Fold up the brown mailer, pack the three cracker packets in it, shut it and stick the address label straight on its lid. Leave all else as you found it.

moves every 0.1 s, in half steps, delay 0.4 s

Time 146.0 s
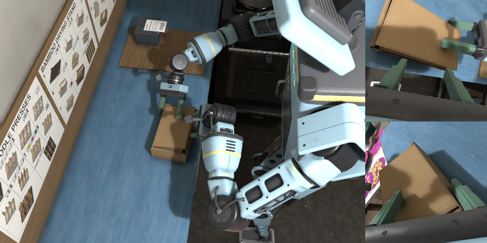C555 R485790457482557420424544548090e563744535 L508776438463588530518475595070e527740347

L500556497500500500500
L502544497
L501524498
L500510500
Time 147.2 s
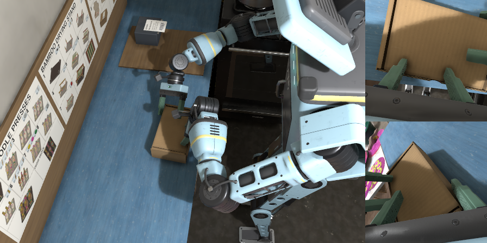C555 R485788458482557420426546549090e563742537 L501792437467594508522500598070e527742356

R544482591554482538500 L498496499
R538486595552482537500 L490470493500502500500e489480491
R529490597553486536500 L481444485500506500500e482466481
R517492613553494533500 L478450483502524501500
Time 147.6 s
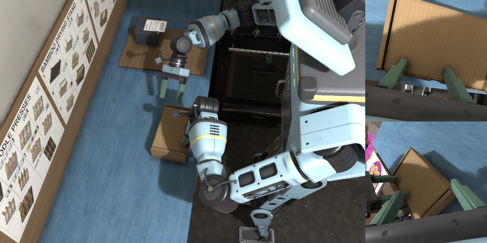C555 R488775473475570433429534562090e569729552 L501792437467594508522500598070e527742356

R507496629551500532500 L483474487503542502500
R496500638551504532500 L480484487505550504500
R487500639551506532500 L479488484506552502500
R482500639551506529500 L478492483506552502500
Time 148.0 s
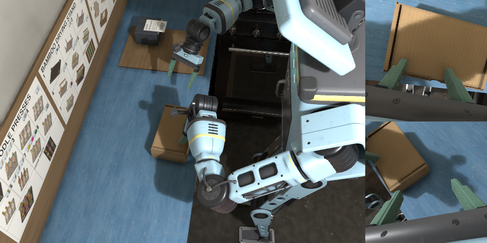C555 R495772494459583461419487558090e581719563 L499784435467594509526500597070e524737352

R479500640551508529500 L479494484506552505500
R482500639550508530500 L479494484506550505500
R483500638547506531500 L479492481506550502500
R482502635541506529500 L479492481505552504500
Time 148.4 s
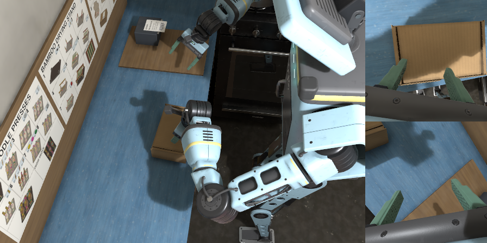C555 R493772528437578499431444546090e593714569 L494780431472592526564497577070e524732341

R484504629533504526500e519500505 L479492481505552504500e498474476
R490508616521502521500 L480494480505552504500
R491508601511502519500 L480492480505552504500
R492510582506502515500 L480492480506552502500
